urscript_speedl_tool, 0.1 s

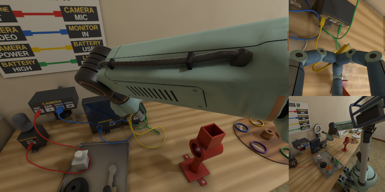R -39 304 347, 16 84 52, 96 -26 12, 1, tips 0 -9 132, 5 4 130, -9 6 132. Base. Camera 487, 0 56 83, 100 0 0

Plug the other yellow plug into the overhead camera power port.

speedl(in_tool([0.041, -0.221, -0.101, 0.32, 0.25, -0.49]), a=5)
rq_move(254)
set_thumb([0.000, 0.000, 0.000])
set_index([0.000, 0.000, 0.000])
set_middle([0.000, 0.000, 0.000])
set_base([0.000, 0.000, 0.00])
